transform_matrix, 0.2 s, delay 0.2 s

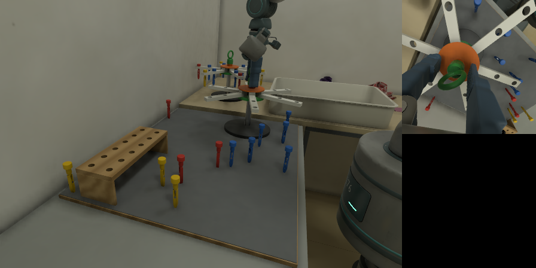R 458 -282 202, -1 0 -100, -18 98 0, 56. Base. Camera 485 648 409, 15 -90 -41, -98 -18 3
matrix: -0.983 -0.185 -0.005 0.458 -0.185 0.983 -0.002 -0.282 0.006 -0.001 -1.000 0.202; gripper: 0.056
base: 0.000 0.000 0.000

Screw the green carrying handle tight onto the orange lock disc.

matrix: -0.455 -0.891 -0.001 0.441 -0.891 0.455 -0.003 -0.295 0.003 -0.001 -1.000 0.202
